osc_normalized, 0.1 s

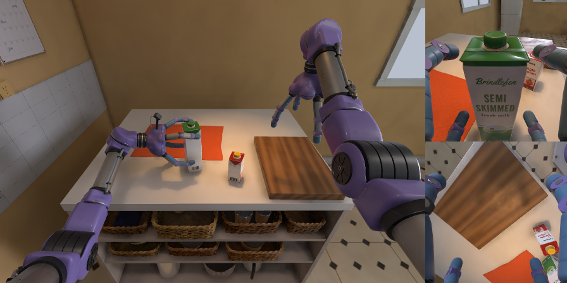R 792 -223 284, 6 -11 -99, -12 99 -11, 195, tips 0 -110 179, 109 0 179, 0 109 179, -109 0 179. L 793 211 148, 42 -88 -22, -57 -45 69, 156, tips 0 88 179, 88 0 179, 0 -88 179, -88 0 179. Camera 107 13 633, 82 12 -57, 15 -99 0

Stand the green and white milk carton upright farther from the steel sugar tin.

[0.000, 0.000, 0.000, 0.000, 0.000, 0.000, -1.00, 0.000, 0.000, 0.000, 0.000, 0.000, 0.000, 0.000, 0.000, 0.000, 0.000, 0.000, 0.000, 0.002, -0.008, 0.000, 0.000, 0.000, 0.000, -0.50, 0.000, -0.041, 0.001, -0.043, 0.000, 0.001, 0.000, 0.049, 0.001, 0.049, 0.000, 0.001]
